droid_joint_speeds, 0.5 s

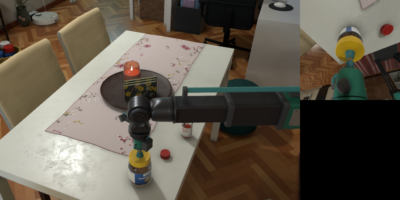R joints -24 91 132 132 0 -90 -140, 745 304 863, 1 0 -100, -28 -96 -1, 0. Torso joints 548. Camera 453 943 1607, 30 -75 -59, -93 -37 0

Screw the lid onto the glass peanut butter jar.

[0.00, -0.02, 0.001, 0.001, -0.01, 0.02, 1.89, 1.00, -0.001]
